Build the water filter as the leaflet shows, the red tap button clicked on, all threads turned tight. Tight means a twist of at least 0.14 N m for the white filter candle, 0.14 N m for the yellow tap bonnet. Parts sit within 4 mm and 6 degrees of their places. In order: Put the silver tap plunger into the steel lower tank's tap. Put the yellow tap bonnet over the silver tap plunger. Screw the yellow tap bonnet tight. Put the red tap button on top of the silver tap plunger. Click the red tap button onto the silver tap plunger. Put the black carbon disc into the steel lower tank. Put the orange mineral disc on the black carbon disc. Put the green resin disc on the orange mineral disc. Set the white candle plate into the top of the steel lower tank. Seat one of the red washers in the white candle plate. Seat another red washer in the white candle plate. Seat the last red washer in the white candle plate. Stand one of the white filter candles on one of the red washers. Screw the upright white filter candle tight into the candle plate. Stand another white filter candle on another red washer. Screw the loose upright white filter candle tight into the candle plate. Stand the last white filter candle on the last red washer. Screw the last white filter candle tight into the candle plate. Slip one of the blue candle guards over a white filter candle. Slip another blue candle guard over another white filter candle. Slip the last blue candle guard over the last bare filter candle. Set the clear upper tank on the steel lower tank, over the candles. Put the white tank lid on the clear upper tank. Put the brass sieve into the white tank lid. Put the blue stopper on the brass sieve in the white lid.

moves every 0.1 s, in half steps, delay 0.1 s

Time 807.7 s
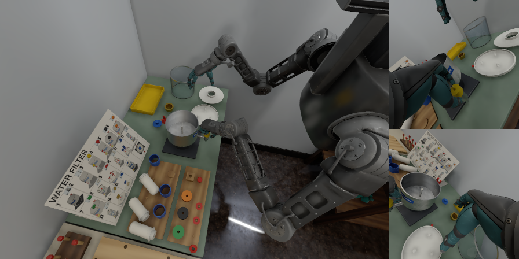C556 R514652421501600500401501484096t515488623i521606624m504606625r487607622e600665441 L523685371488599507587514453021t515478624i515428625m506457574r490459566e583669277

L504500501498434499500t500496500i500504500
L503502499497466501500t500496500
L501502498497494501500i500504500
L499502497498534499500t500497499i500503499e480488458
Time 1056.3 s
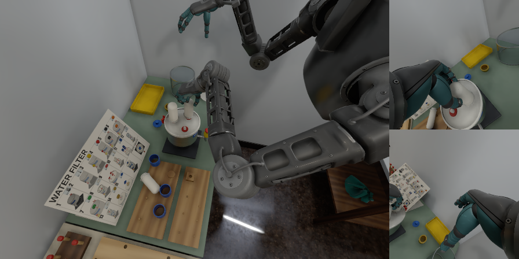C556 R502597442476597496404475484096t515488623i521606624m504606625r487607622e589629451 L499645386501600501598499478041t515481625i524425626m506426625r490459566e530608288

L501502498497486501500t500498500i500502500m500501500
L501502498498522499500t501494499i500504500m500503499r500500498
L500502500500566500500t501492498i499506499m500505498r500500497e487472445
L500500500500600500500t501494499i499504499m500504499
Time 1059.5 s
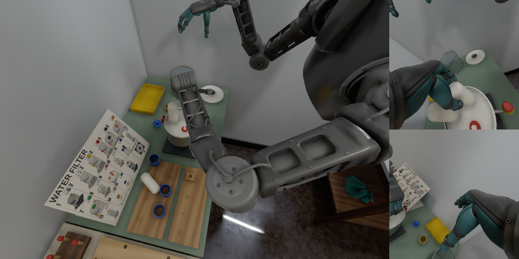C556 R502597442476597496404475484096t515488623i521606624m504606625r487607622e589629451 L499646385501600499511499401051t515486625i524420625m506420625r490460565e523590276

L500500500500398500500
L498500499499392502500t500497500i500502500m500502500
L498498499499390502500t500495500i500505500m500505500
L500500500499390502500t500495500
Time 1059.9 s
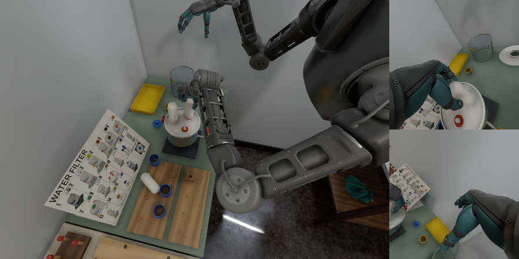C556 R502597442476597496404475484096t515488623i521606624m504606625r487607622e589629451 L499646385501600500581499441047t515484625i524422625m506422625r490460566e532609281

L502500501499408502500t500495500i500505500m500505500
L502500501497436501500t500496500i500505500m500505500
L501500498498470499500t500499500i500501500m501500500
L501500498498498499500t501495499i499502499m500501499r500500499
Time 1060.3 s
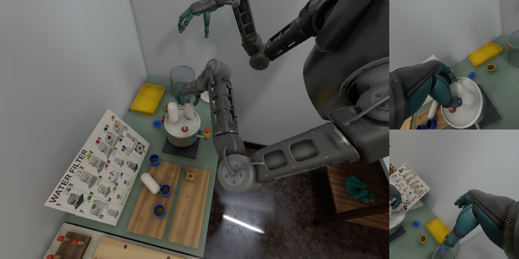C556 R502597442476597496404475484096t515488623i521606624m504606625r487607622e589629451 L499646386500600501599500484040t515481625i524426626m506426626r490460566e535614291

L501502498498540499500t501491498i499503499m500503499r500500497
L500502500498582499500t501489498i499505499m500505499
L500500500500608500500t500491498m500505499r500500497e482456420
L500500500503616499500t500490498i500507499m500506498r500500497
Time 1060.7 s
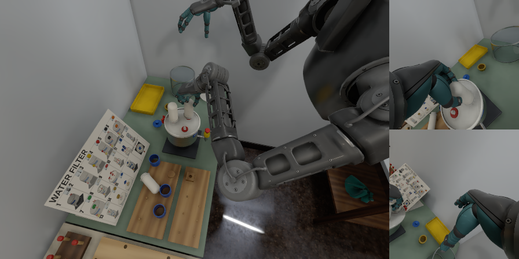C556 R502597442476597496404475484096t515488623i521606624m504606625r487607622e589629451 L499646385501600499581499441038t516479624i524425625m506426625r490460563e533609282

L500500500503610499500
L500498500503602499500r500500497e472446474
L502498501503596499500e465444495
L502498501501594498500m500506499r500499497e459436512
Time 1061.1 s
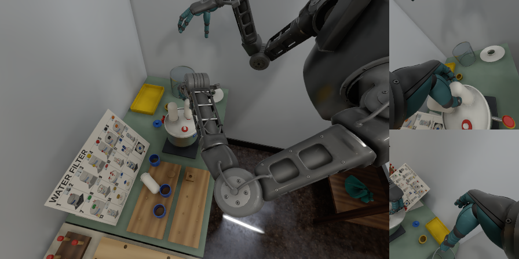C556 R502597442476597496404475484096t515488623i521606624m504606625r487607622e589629451 L499646385500600499528499404038t515479624i524426625m506426625r490460560e529601275

L502498501501594498500
L502498501501598498500
L504498501501602498500r500499498
L504498501501608498500e480486589
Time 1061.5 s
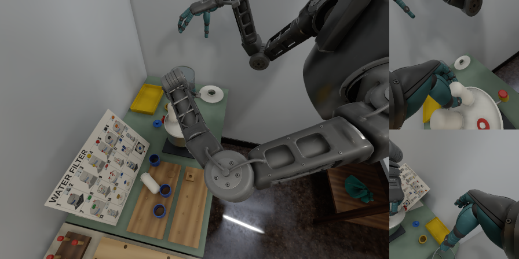C556 R502597442476597496404475484096t515488623i521606624m504606625r487607622e589629451 L499646385501600499462500408038t514479624i524426625m506427625r490459557e522593281

L502500501503612499500
L502500501503616499500
L504500501500616500500
L504498501500592500500
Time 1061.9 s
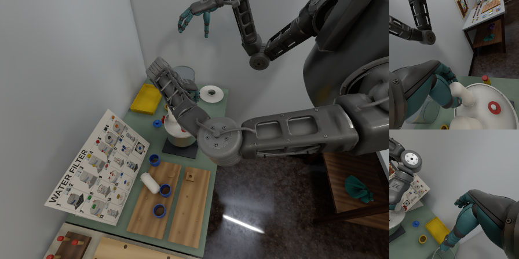C556 R502597442476597496404475484096t515488623i521606624m504606625r487607622e589629451 L499646386501600500404501472038t514480624i524427625m506428625r490458556e519589307

L502498501500548500500
Lt501488498i499504500m500503499r500499500
hold
L502500501499500502500
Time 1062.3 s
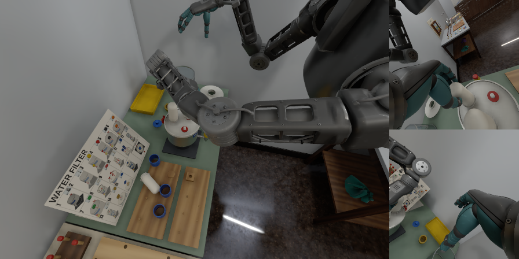C556 R502597442476597496404475484096t515488623i521606624m504606625r487607622e589629451 L499646386502600500400502493038t515480624i524427625m506428625r490457556e519587314

L503500499499498502500t501494499i500502499m500502499
L501500498499492502500t499500500i500500499m500501500r500501500e495496490
L500502500499466502500t500502500i500498500m500498500e495504464
L500502500497428501500t500503500i500495500m500495500
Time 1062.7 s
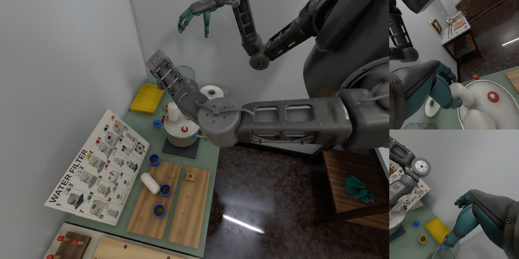C556 R502597442476597496404475484096t515488623i521606624m504606625r487607622e589629451 L499646386501600500401501484041t514483624i524427625m506428625r490458556e519587311

L500502496498398499500t501504500i500494500m500493500r500501502
L500500496500388500500t501504500r500501505e509524383
L499500497499388502500t500502500m500497500r500502506
L498500499499392502500r500501506
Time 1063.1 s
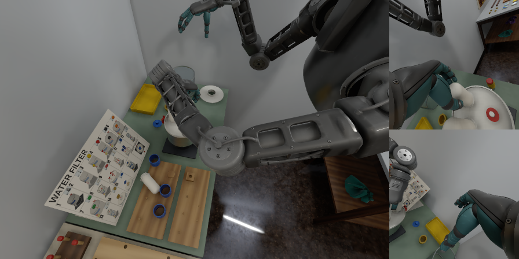C556 R502597442476597496404475484096t515488623i521606624m504606625r487607622e589629451 L499646385501600499438499422051t515487624i524421625m506421625r490459560e520591290

L498500499502396501500t500499500r500500505
L500500500502402501500
L502500501502406501500r500500502e528534455
L502502501502404501500e549576478
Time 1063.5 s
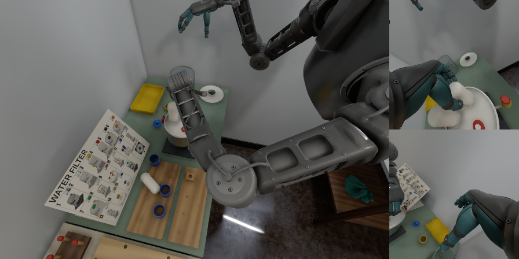C556 R502597442476597496404475484096t515488623i521606624m504606625r487607622e589629451 L499646385501600499503499400051t515486624i524421625m506420625r490459565e525594276

L502502501500400500500e561598503
L500500500500394500500
L498500499500390500500t500496500i500503500m500503500
L498498499497388501500t500495500i500505500m500505500
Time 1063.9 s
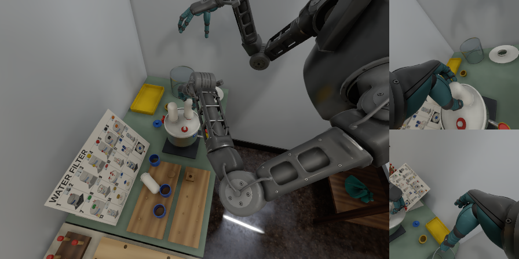C556 R503597442476597496404475484096t515488623i521606624m504606625r487607622e589629451 L499646386501600500562499421050t515486624i524421625m506420625r490460566e533608277

L500500500497390501500t500495500
L501500503497412501500t500496500i500504500m500505500
L503502499498440499500t500496500i500501500m500505500
L501502498498472499500t500501500i500499500m501500500
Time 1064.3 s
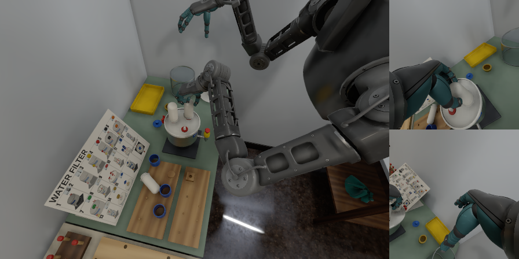C556 R503597442476597496404475484096t515488623i521606624m504606625r487607622e589629451 L499646386501600501597499478040t515481624i524426625m506426625r490460566e538617290

L501502498498500499500t501496499i499501500m500501499
L500502500498544499500t501492499i499504500m500503499r500500497
L500502500500586500500t501489498i499505499m499505498
L499500497502610501500m500505499r500500497
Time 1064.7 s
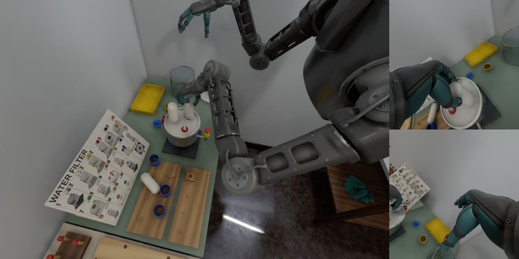C556 R502597442476597496404475484096t515488623i521606624m504606625r487607622e589629451 L499646386501600499590499457038t516479624i523426625m506426625r490460563e537615287

L501500498502616501500t500490498i500506499m500506499r500500497
L500500500503610499500
L500498500503604499500t499491499r500500497
L499498502503600499500r500499497e458442497
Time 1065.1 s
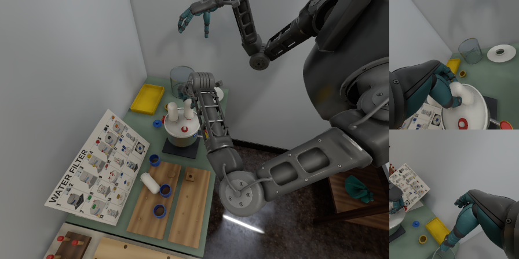C556 R502597442476597496404475484096t515488623i521606624m504606625r487607622e589629451 L499646385501600500534499406038t515479624i524426625m506426625r490460560e532606277

L501500503501600498500e448428512
L500498500501602498500
L500498500501606498500t501489498r500499498e468468560
L501498503503610499500
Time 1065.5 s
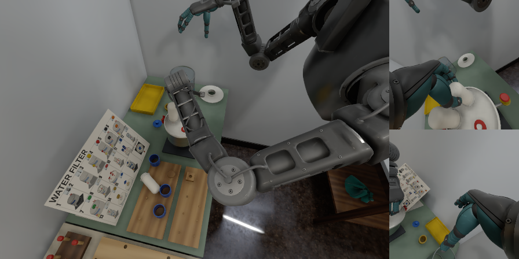C556 R502597442476597496404475484096t515488623i521606624m504606625r487607622e589629451 L499646385501600499463499407038t515479624i524427625m506426625r490458558e523596283

L501498503503612499500
L503498503503616499500
L503498503500618500500
L503498503500610500500
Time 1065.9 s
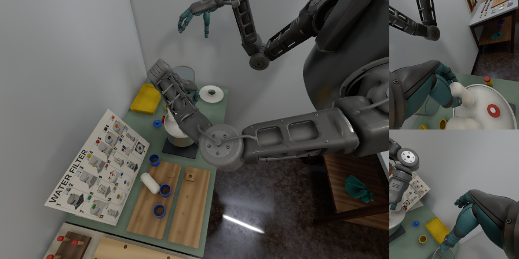C556 R502597442476597496404475484096t515488623i521606624m504606625r487607622e589629451 L498646385501600500407501463038t515480624i524427625m506427625r490458556e520591305

L504498501500570500500
L504498501500528500500t500491499i499503500m500503499r500499499
L503500499500500500500t500497500i500501500m500501500r500499500e496492499
L503500499498484499500t500501500i500499500m500499500r500501500e498500484
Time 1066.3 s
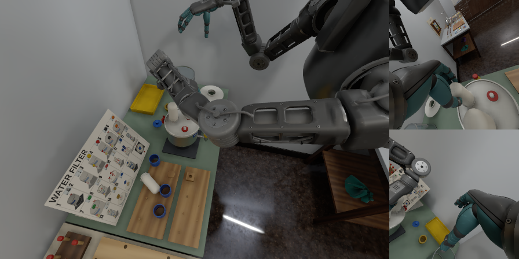C556 R502597442476597496404475484096t515488623i521606624m504606625r487607622e589629451 L499646386501600501400501493038t515480625i524427625m506427625r490457556e520589314

L501502498497448501500t500502500i500496500m500496500r500501501
L501502498497412501500t501504500i500494500m500494500
L500502496500392500500t501505499r500501504e507530389
L499500497500388500500t500504500m500497500r500501505
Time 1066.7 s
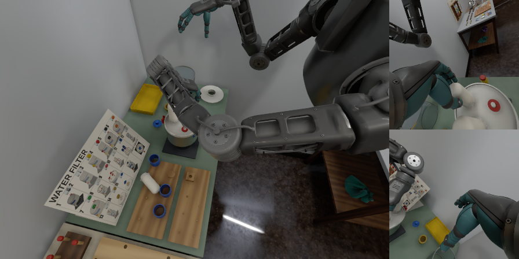C556 R502597442476597496404475484096t515488623i521606624m504606625r487607622e589629451 L499646386501600499412500452047t515484625i524422625m506422625r490458557e520591304

L498500499500388500500t500501500r500502506
L500502500500388500500i500499500r500501505
L500500500502392501500r500500504
L502500501502398501500e539544449
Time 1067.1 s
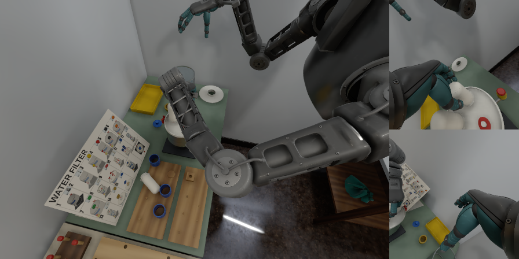C556 R502597442476597496404475484096t515488623i521606624m504606625r487607622e589629451 L499646385501600499473499404051t515486625i524421625m506420625r490460564e523596283

L502500501500400500500e556578477
L503502499500398500500r500500501
L500500500499394502500e539556511
L496500499499392502500t500499500i500501500m500501500
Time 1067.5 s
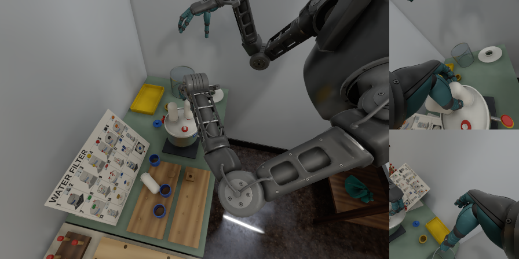C556 R503597442476597496404475484096t515488623i521606624m504606625r487607622e589629451 L499646385501600500551499414051t515486625i524420625m506420625r490460566e534609277

L501500503500390500500t500495500i500505500m500505500
L502500501498388499500
L502500501497406501500t500495500i500505500m500505500
L502502501497434501500t500496500i499500500m500505500
